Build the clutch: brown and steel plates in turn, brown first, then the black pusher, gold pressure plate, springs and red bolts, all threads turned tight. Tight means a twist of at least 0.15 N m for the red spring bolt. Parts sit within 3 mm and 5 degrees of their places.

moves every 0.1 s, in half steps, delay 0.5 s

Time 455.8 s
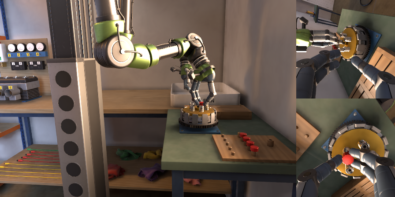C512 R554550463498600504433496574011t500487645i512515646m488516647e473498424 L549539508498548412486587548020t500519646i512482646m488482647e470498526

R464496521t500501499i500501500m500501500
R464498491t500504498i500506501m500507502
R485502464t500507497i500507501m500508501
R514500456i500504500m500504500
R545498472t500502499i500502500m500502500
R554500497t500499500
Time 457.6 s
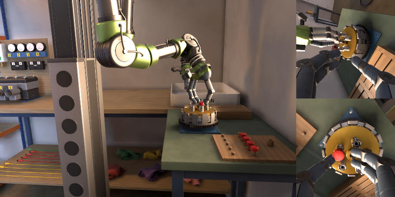C512 R552549466500600500433500574028t500472647i512518646m488517646e472498423 L550539508498548412486587548020t500519646i512482646m488482647e470498526

R489498554m500486496
R460500535i500493499m500495499
R447500499i500497499m500500501
R453498466i500499500m500502501
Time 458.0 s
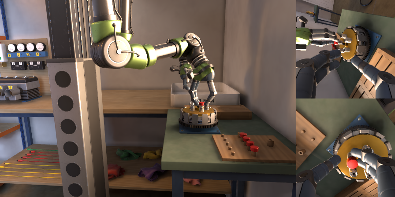C512 R553549459500600500433499574023t500482645i512518647m488528649e473498423 L549538508498548412486587548020t500519646i512482646m488482647e470498526

R478502442t500507498
R509500444t500511497m500501500
R542498468m500501500
R554500499t500501500
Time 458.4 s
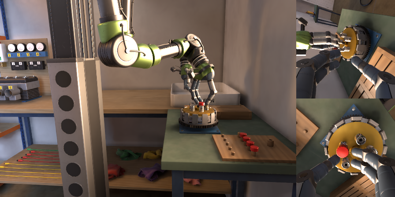C512 R554550467500600500433500574020t500480646i512519647m488516646e475498426 L550539508498548412486587548020t500519646i512482646m488482647e470498526

R543502533
R519502550m500486497
R487498554m500485497
R460502535t500499500i500493498m500494498
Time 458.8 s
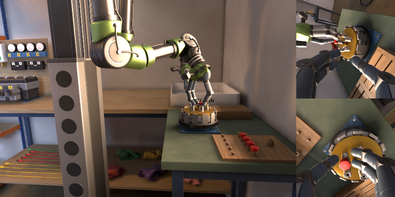C512 R551549460500600500433500574021t500480645i512518647m488518647e470498421 L549538508498548412486587548020t500519646i512482646m488482647e470498525

R447500499i500497499m500500501
R455498465m500503501
R478502442t500507499
R509500444t500511498
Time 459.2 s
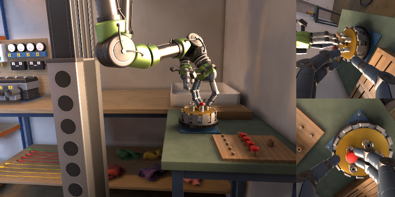C512 R555550461499600500433499574026t500481645i512523647m488525648e475498425 L549538508498548412486587548020t500519646i512482646m488482647e470498526

R542498468
R554500499t500501500
R543500533m500492498
R517502552m500485497
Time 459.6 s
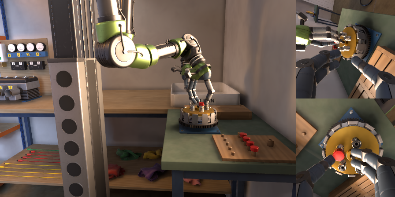C512 R551549465500600500433500574029t500472647i512518646m488517647e472498423 L550539508498548412486587548020t500519646i512482646m488482647e470498526

R489498554t500499500m500485496
R462502537m500494499
R449500499m500501500
R455498467m500503501
